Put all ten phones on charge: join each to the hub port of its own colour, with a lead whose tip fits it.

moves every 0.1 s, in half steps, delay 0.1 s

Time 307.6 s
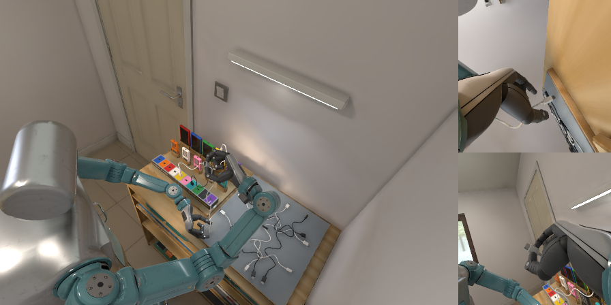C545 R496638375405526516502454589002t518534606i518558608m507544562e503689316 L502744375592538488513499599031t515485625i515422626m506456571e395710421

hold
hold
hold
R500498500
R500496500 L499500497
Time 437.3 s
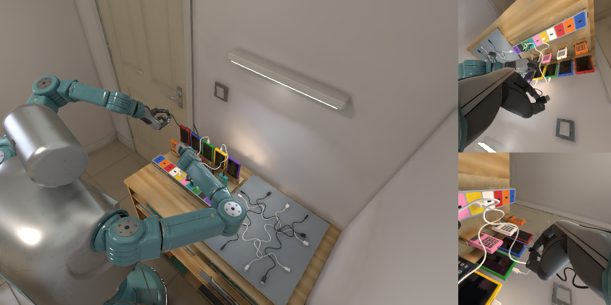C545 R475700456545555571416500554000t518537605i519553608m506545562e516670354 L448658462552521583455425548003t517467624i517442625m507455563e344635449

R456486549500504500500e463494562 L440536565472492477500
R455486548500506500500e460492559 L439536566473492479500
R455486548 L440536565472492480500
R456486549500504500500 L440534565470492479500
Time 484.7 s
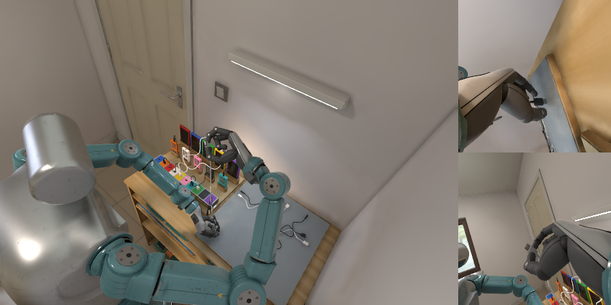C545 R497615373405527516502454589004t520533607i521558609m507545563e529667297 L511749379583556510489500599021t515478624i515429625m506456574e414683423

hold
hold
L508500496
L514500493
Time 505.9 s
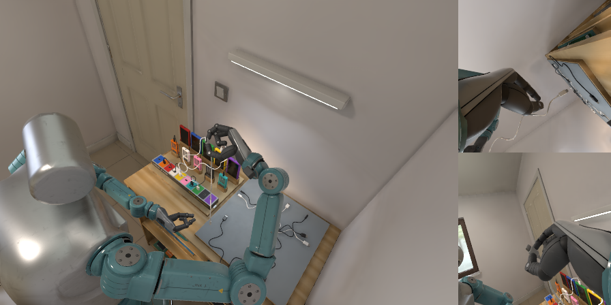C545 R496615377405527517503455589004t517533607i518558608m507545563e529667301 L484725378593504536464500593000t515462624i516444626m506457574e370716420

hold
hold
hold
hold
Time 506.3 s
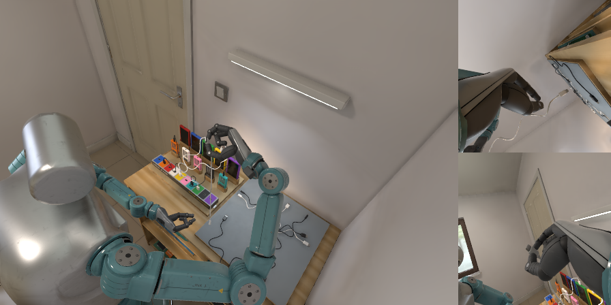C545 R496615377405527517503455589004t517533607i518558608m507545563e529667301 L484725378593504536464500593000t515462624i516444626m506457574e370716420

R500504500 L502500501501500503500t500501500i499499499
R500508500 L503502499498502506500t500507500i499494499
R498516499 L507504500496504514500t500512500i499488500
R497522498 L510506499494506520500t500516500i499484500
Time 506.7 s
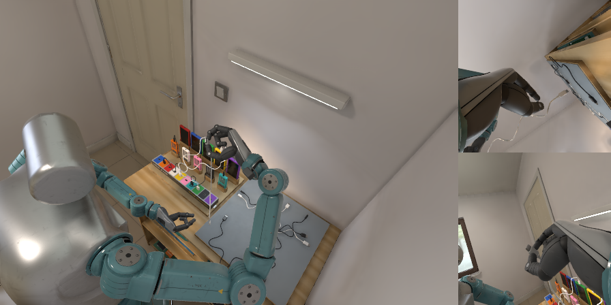C545 R496616377405527517503455589004t517533607i518558608m507545563e529667300 L485726377593507535465500594002t515466624i516441625m506457575e371714422

R497526498 L512506501494506527500t500518500i499482500
R497528498 L513508499492508530500
R498524499 L516508498490508532500i500493500
R498520499 L517510500492508533500
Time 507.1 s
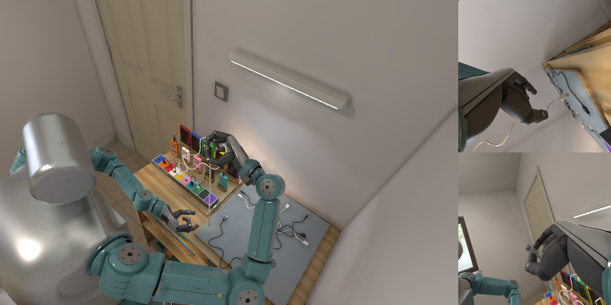C545 R496622377405527517503455589004t517533607i518558608m507545563e528671297 L488729377591530529470498595031t515485624i515421625m506457575e384699433

R500514500 L517510500491508535500
R501512498 L516510501491508535500
R500510500 L516510498491508535500
R500510500 L516510498491508535500
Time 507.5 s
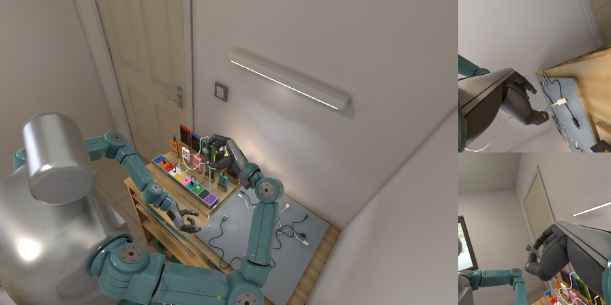C545 R496625377405527517503455589004t517533607i518558608m507545563e528673296 L490731377583550522476497597032t515486624i515421625m506457575e395686437

R500510500 L517510500490508532500
R500510500 L517510500490508532500
R500508500 L514508500493506529500
R500506500 L513506502493504524500
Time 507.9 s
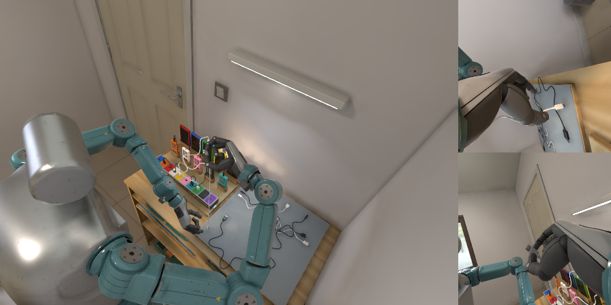C545 R495627377405527517503455589004t517533607i518558608m507545563e527674296 L493734376570570514482499598032t515486624i515421625m506457575e408666436

R500504500 L509506501495504518500
R500504500t501507497 L504502501498502511500
L503502499
L500500500499500502500
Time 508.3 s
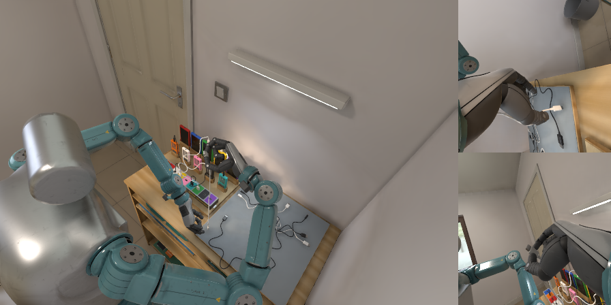C545 R496628377405527517503455589004t517533607i518558608m507545563e527674295 L495735376562577510484500599032t515486624i515421625m506457575e417653429

L500500500
hold
hold
hold
L500506500502500497500t500494500i500505500
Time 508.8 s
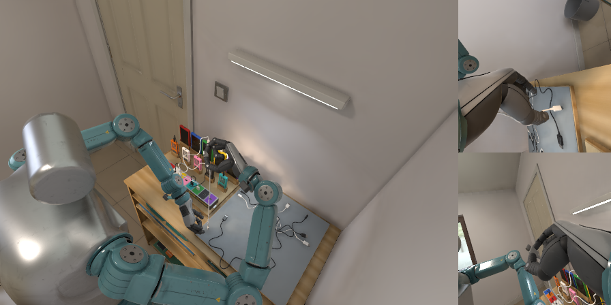C545 R496628377405527517503455589004t517533607i518558608m507545563e527674295 L495735376562578510484500599032t515486624i515421625m506457575e417653428

L502512501504502491500t500488500i500511500
L502520504506502480500t500495500i500504500m500500499
L504528505509500472500t501487498i501512498m500500497
L503534507511500469500t500498500i500503500m500499500
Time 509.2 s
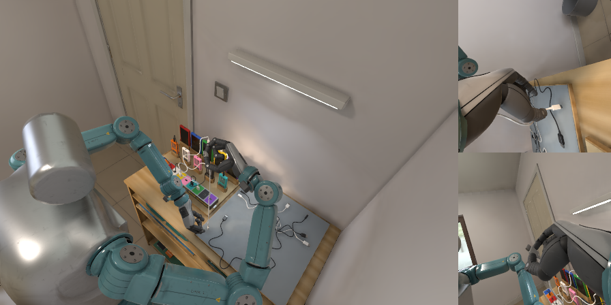C545 R496628377405527517503455589004t517533607i518558608m507545563e527674295 L496738377568573511485498599020t515478624i515428625m506457574e414660431

L504536508512500467500t500498500i500503500m500500501
L509536508512500467500t500494499i500507499m500500501
L511534509512500472500t500500501i499500500m500500501
L514524507509500480500t500494499i500506499m500500499
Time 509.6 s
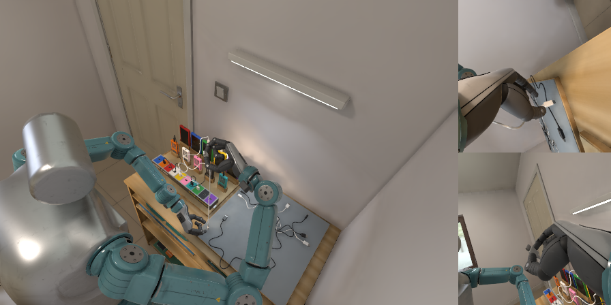C545 R496628377405527517503455589004t517533607i518558608m507545563e527674295 L497744378582554517484494599013t515473624i516434625m506457574e403684433

L518516505503500488500t500503501i500496501m500500501
L516508501502500494500i500497501
L512504501m500500501
Lt500502500
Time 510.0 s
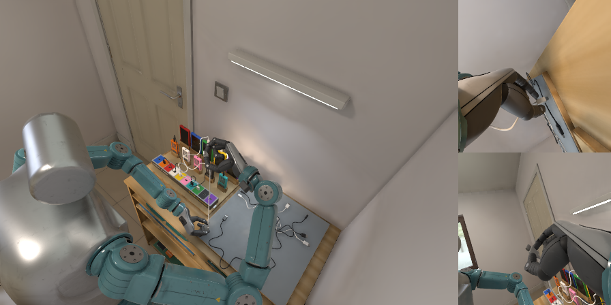C545 R496628377405527517503455589004t517533607i518558608m507545563e527674295 L501748380588545519483491598012t515472624i516434625m506457574e400694429

hold
L500500500
hold
Lt500497500i500503500
Lt500495500i500505500
Li500505500
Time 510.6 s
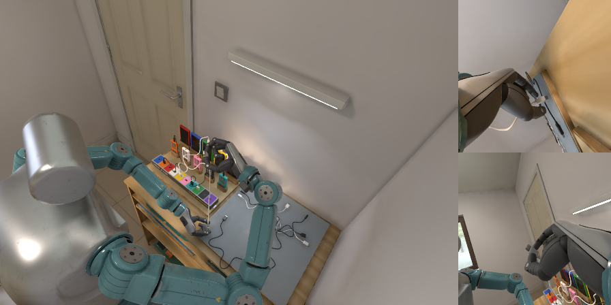C545 R496628377405527517503455589004t517533607i518558608m507545563e527674295 L502748380588544519483491598014t515473624i515433626m506457575e401694428

Lt500496500i500506500
Lt500496500i501506500
Lt500496500i501506500
Lt500496500i501506500
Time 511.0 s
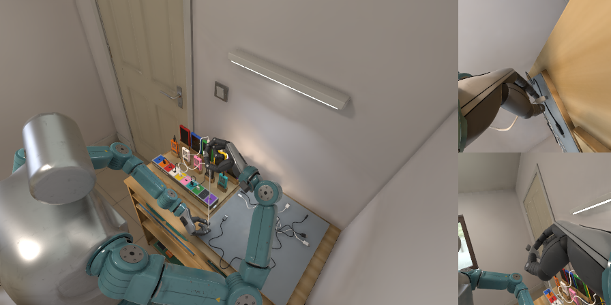C545 R496628377405527517503455589004t517533607i518558608m507545563e527674295 L502748380588544519483491598005t515468624i516440626m506457575e401694429

Lt500499500i500502499
Lt500496499i500506498m500500499
Lt500492497i501509496m500500497
Lt501490496i502510496
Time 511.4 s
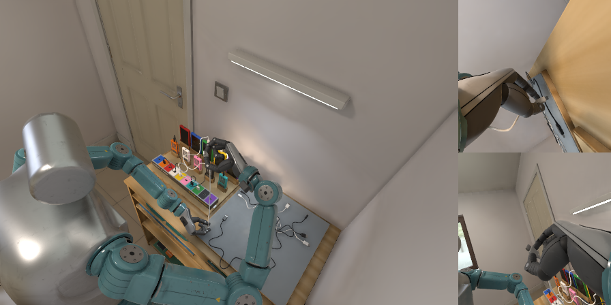C545 R496628377405527517503455589004t517533607i518558608m507545563e527674295 L502748380588544519483491598002t515467625i516443626m506457574e401694429

Lm500500497
Lt501489497i502510497m500500497
Lm500500497
Lm500500497
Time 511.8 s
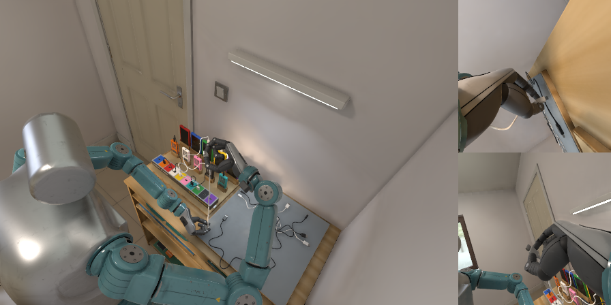C545 R496628377405527517503455589004t517533607i518558608m507545563e527674295 L502748380588544519483491598001t515466624i517444625m506456570e401694429

hold
L500498500t501485495i502516494m500500497
L500494500498496499500t503477491i504524489m500500497
L499488497498488499500t503475490i504525488m500500497
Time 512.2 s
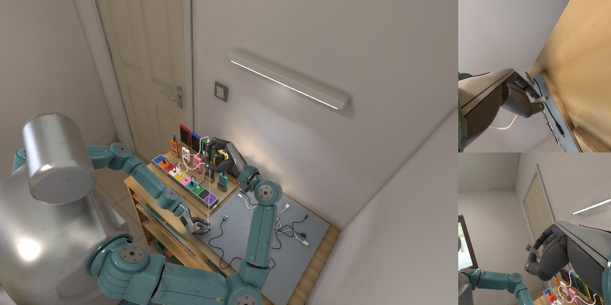C545 R496628377405527517503455589004t517533607i518558608m507545563e527674295 L502748380588544519483491598000t515465624i517444626m506456567e401693429

L499480494497480501500m500500497
L499470494496474499500m500499498
L499462494494468498500i504525488m500499498
L499458494494464498500
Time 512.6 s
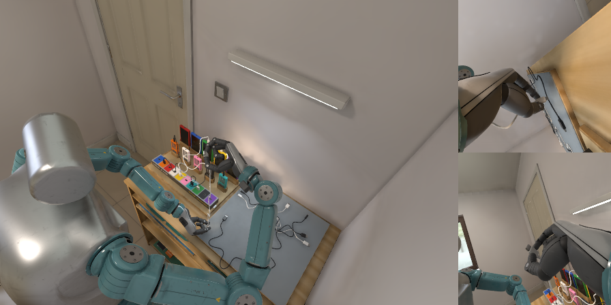C545 R496628377405527517503455589004t517533607i518558608m507545563e527674295 L501744379585545529471493595000t515465624i517444626m506456564e398698427

L500456493494462498500e490544462
L497452498493464500500e497536464
L491446506493470503500
L486434517492478504500
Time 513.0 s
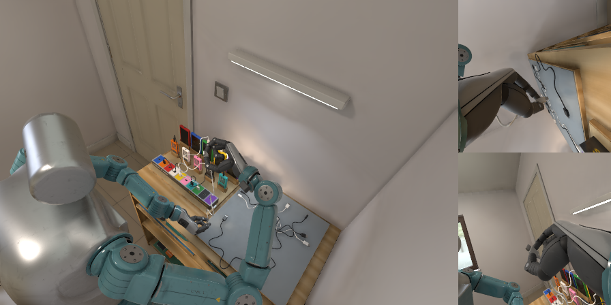C545 R496628377405527517503455589004t517533607i518558608m507545563e527674295 L501734379574546548446498584000t515465624i517444625m506455563e396706420

L477424530493484507500
L470414540493490507500
L467408545492494509500
L469410546491496511500
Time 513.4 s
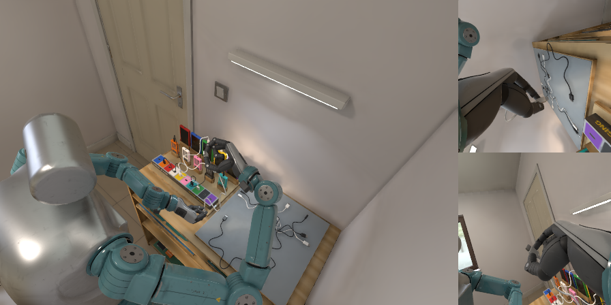C545 R496628377405527517503455589004t517533607i518558608m507545563e527674295 L496719385566552554436500577000t515465624i517444625m506455563e396701425

L472420541493498510500
L478434533494498508500
L484454523496498507500t504475490
L491474513
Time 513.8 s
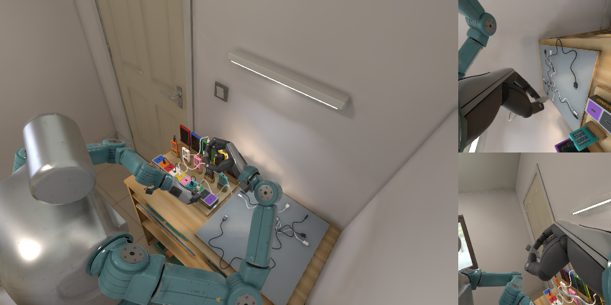C545 R496628377405527517503455589004t517533607i518558608m507545563e527674295 L489702394561560552435500576000t515465624i517444625m506455563e395691435

L497490505
hold
hold
hold
R501504498499498497500 L500496500
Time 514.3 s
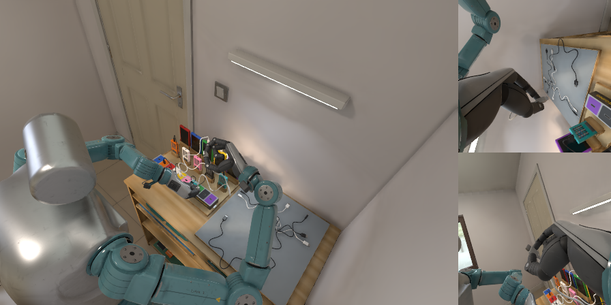C545 R496628377405527517503455589004t517533607i518558608m507545563e527674295 L488699396560561552434500576000t515465624i517444625m506455563e395688436

R504508498500498493500 L500494500502502501500
R509514497498498489500 L500488500506504502500
R512522496497498483500e503484495 L499484497509504501500
R519530493496496478500 L498478496513506502500
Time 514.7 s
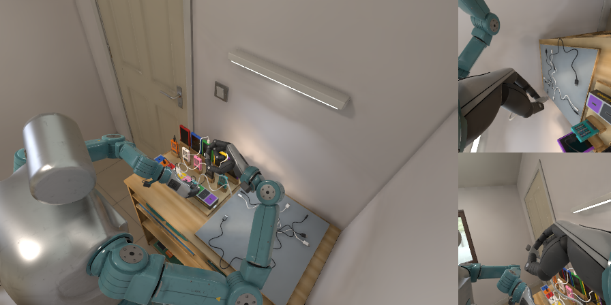C545 R497630376407533515499455590004t517533607i518558608m507545563e527674296 L488697396560560553436497577000t515465624i517444625m506455563e396687437

R523536491495496472500 L498474496515508503500
R527544492495496468500 L496470495517508504500t505475489
R527546492495494465500 L496466495518508505500
R528548490494494462500 L496464495519510503500
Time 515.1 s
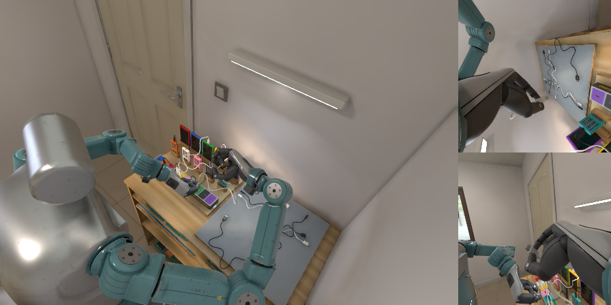C545 R502639375415552511488460591004t517533607i518558608m507545563e528671295 L487691395562555556440487579000t516465624i517444626m506455563e398681438

R528550490494494462500t500510495i503487492 L498464496519510503500
R527550489494494462500t500508496i502489493 L497464498519510503500
R527550489494494462500 L498462496519510503500
R526550491494494462500 L495464497519510503500
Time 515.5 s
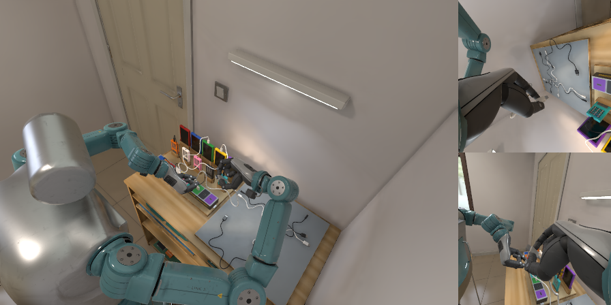C545 R509651372432573505474469591004t517533607i518558608m507545563e529668296 L487683394565548559447474580000t517464624i517444626m506455563e402672439

R526550491494494462500 L496464495519510503500
R526550491493494464500 L496464495520510506500
R526552491493494464500 L498464496520510506500
R526552491494494462500 L497464498519510503500
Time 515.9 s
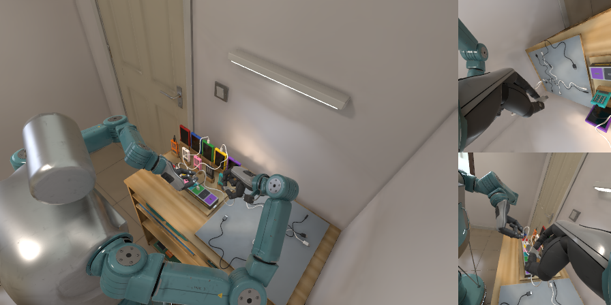C545 R516664370457590498462484591004t517533607i518558608m507545563e529667296 L486674393568541561455458579000t517464624i517444626m506455563e406661439

R522552493497494462500 L498464496519510503500
R515552496500494464500 L501462496522510503500
R509552497503494466500 L505460496524512504500
R502554501508494467500e495504465 L508460496525512505500
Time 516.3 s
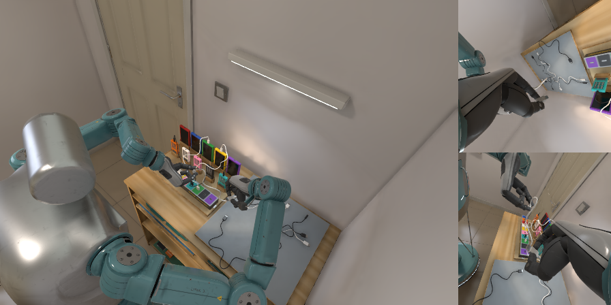C545 R520674368480598496456495590004t517533607i518558608m507545563e529667293 L486666392572534561461447575000t517464624i517444626m506455563e407654438

R492554504510494468500 L509458497527514506500t503476490e508442488
R486554507514494468500 L512456496530516506500e507442486
R482554509518494469500 L517454497533516505500e510448482
R479558510520492470500 L519456496533516505500
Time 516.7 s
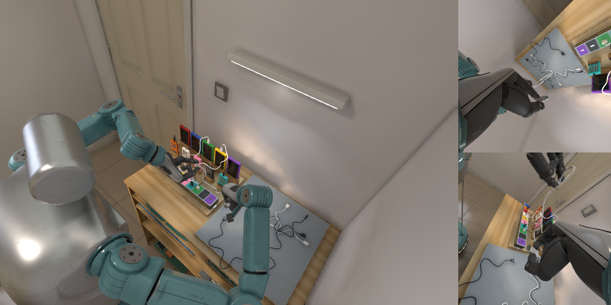C545 R520686370504600504451498587004t517533607i518558608m507545563e527668286 L489657392577524559472430566000t517464624i517444626m506455563e409643435

R479558510520492470500t500509495i503488492 L519454496532516507500
R478556512520492470500t500508496i502489493 L518454498532516507500
R478556512520492470500 L518454498533516505500
R478556512519492472500 L518454498533516505500
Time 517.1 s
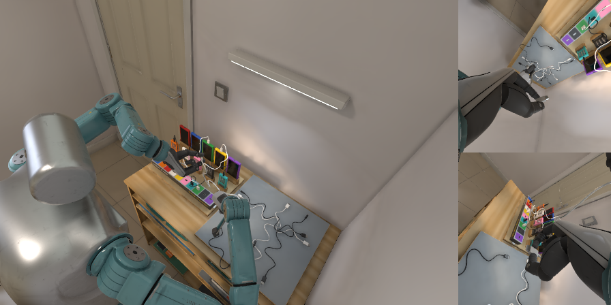C545 R515700373528594521445498584004t516533606i518558608m507545563e524670275 L494645391584513553483413547000t517464624i517444626m506455563e411631430

R479558510519492472500t501509495i503486492 L519454496534516506500
R481558511520492470500t501507496i503488493 L519454496534516506500e499450473
R481558511520494470500 L518456498533516505500e489440473
R481556511520492470500t501508496 L517458500528516505500e485444476
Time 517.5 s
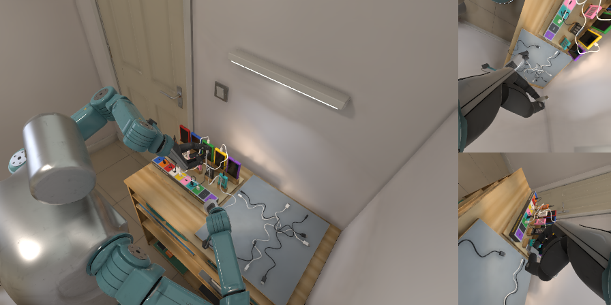C545 R512710376544583534441498581004t517533606i521558608m507545563e522672272 L497636390588506546491405528000t517464624i517444626m506455563e412624426

R482554509520492470500t501507496 L516462498525514505500e485450476
R484552509523492470500i497490494 L513468499521512505500e488460478
R486550507525492471500t502507497 L510474499518508502500e491470482
R488546507525492471500i498489493 L507484500512506501500e493478486
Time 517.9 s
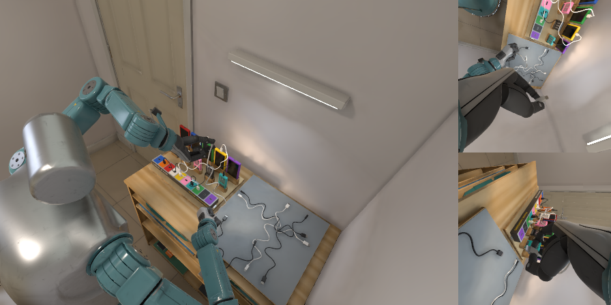C545 R509721378557566549436499577003t516533606i521558609m507545563e518680269 L501629389592501538497401512000t517464624i517444626m506455563e409613421

R491544506523492472500 L504490501507504500500e493482488
R492542504525492473500 L502494501504502501500
R492542502525492473500
R492538502522492474500
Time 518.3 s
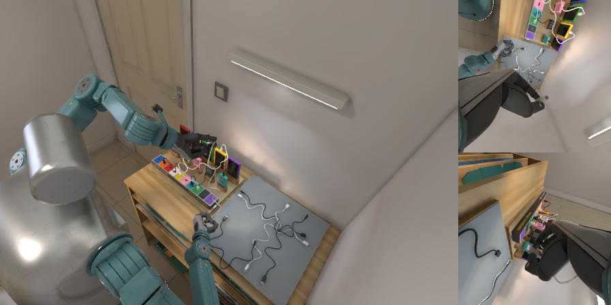C545 R507730380565544562431498572004t517533607i520558609m507545563e508692265 L502627389593500536497400506000t517464624i517444626m506455563e407609418

R493534503521492476500
R496528502518494481500 L500500500
R497524501513496485500
R499516502508498488500
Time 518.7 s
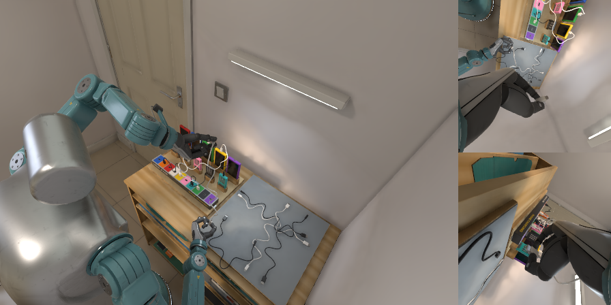C545 R506736381566524571427499569004t517533607i520558609m507545563e493705261 L502626389593500536497400506000t517464624i517444626m506455563e407609418

R499510502504498493500
R500506500
hold
Rt502508496
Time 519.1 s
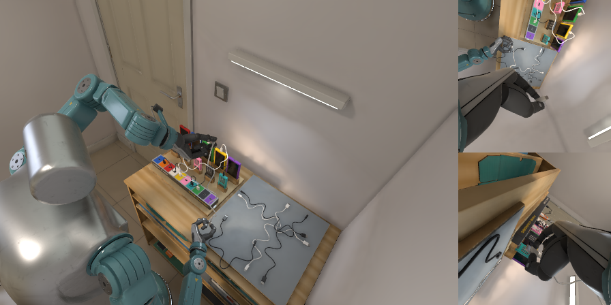C545 R505738381566519572426500568004t517533607i520558609m507545563e486709261 L502626389593500536497400506000t517464624i517444626m506455563e407609418

hold
hold
Lt502477490
hold
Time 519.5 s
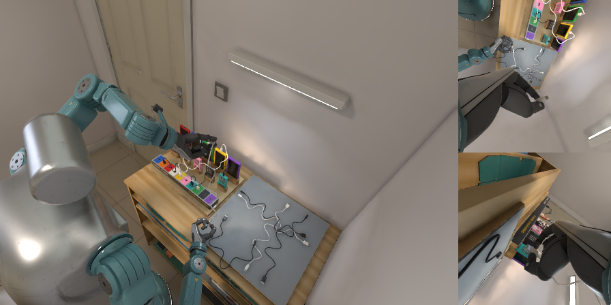C545 R505738381566519572426501568004t518533607i520558608m507545563e486709261 L502627389593500536497400506000t516464624i517444626m506455563e407609418

R499498502
hold
hold
hold
Rt500504498i500494497
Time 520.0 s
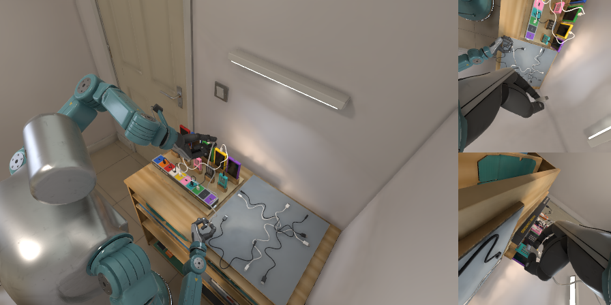C545 R505738381566519572426500568004t518533607i520558608m507545563e486709261 L502627389593500536497400506000t516464624i517444626m506455563e407609418

Rt499500500i500499500
Rt500499500i500501500
Rt500498500i500501500
Rt500497500i500502499
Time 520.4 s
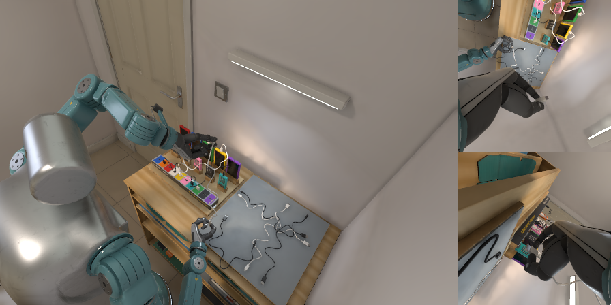C545 R505738381566519572426501568006t518531607i519560609m507545563e486709261 L502627389593500536497400506000t516464624i517444626m506455563e407609418

Rt500497500i500502499
Rt499492500i499510499m500499504
Rt499494500i498508499m500499506
Rt499497499m500500506
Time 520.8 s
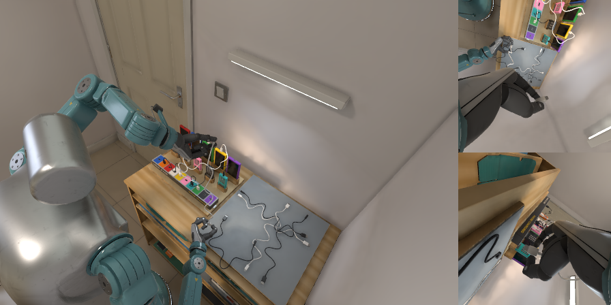C545 R505738381566519572426501568015t517525607i519566608m507544565e486709261 L502626389593500536497400506000t516464624i517444626m506455563e407609418

Rm500500506
Rm500499505
Rt500501500m500499504
R498500499
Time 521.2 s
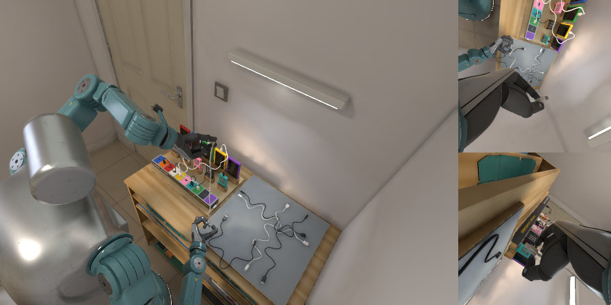C545 R505738381567519572426501568017t517524606i517569607m507543573e486709261 L502626389593500536497400506000t516464624i517444626m506455563e407609418

R496498495
R489496488501502498500
R478490478504504498500
R471482468505508496500
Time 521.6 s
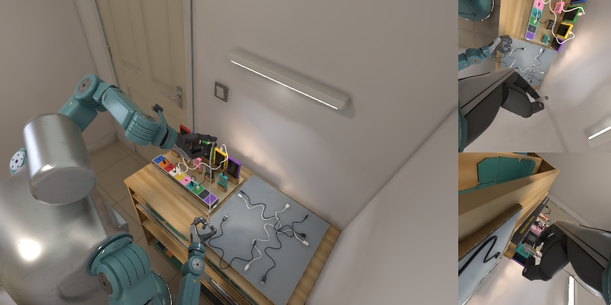C545 R504737379567518572427501568017t517525606i517569607m507543574e485709260 L502627389593500536497400506000t516464624i517444626m506455563e407609418

R466472458507512493500
R467464452509518489500
R470462451513522487500
R475466459512518489500
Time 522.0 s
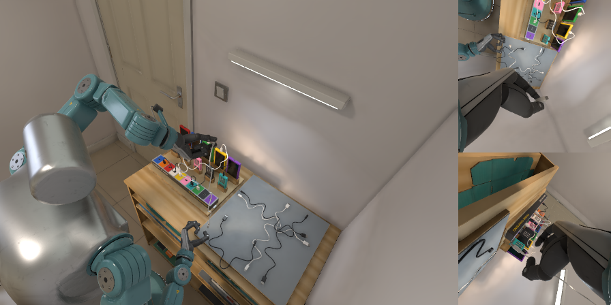C545 R496729369576509564436500577016t517525606i517569607m507543574e459709251 L502627389593500536497400506000t516464624i517444626m506455563e407609418

R483476472507514493500
R492486483503508495500
hold
hold
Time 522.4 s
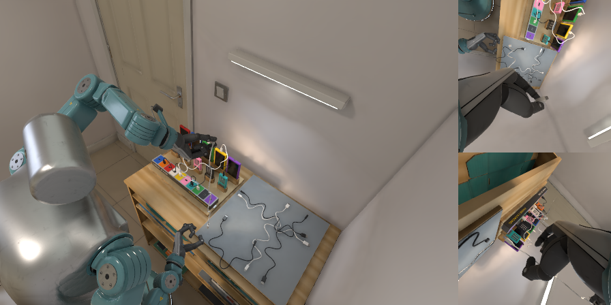C545 R494725364581504559441500581016t517525606i517569607m507543574e446708250 L502627389593500536497400506000t516464624i517444626m506455563e407609418

hold
hold
Rt500500501i499501502
Rt501495508i498507510
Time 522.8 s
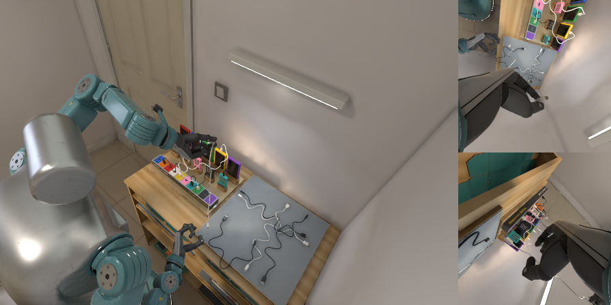C545 R494725364581503559441500581017t517525607i517569607m507543574e445708250 L502626389593500536497400506000t516464624i517444626m506455563e407609418

Rt502483516i498520517
Rt501472516i499527514
Rt500470508i500526505
Rt498481501
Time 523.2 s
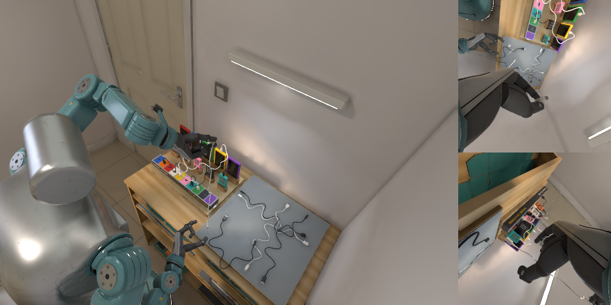C545 R494725364581503559441500581052t518502624i515595625m507543574e445708250 L502626389593500536497400506000t516464624i517444626m506455563e407609418

Rt497490498i500507498
hold
hold
hold
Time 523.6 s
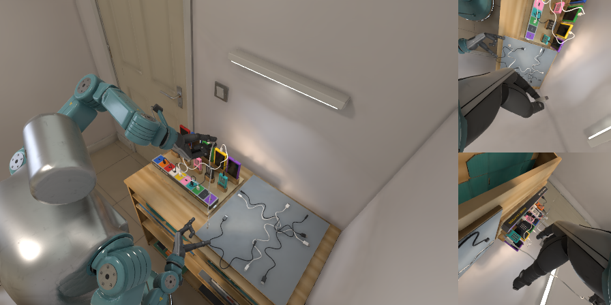C545 R494725364581503559441500581071t516488623i515605623m507543574e445708250 L502627389593500536497400506000t516464624i517444626m506455563e407609418

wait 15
Lt504477491i505526487
hold
hold
hold
